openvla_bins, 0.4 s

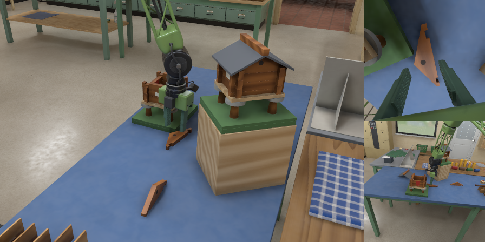R -22 21 1245, -3 87 49, 83 29 -48, 55. Base. Camera 676, 2 -87 -49

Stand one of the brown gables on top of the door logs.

128 133 131 128 129 129 134 128 128 128
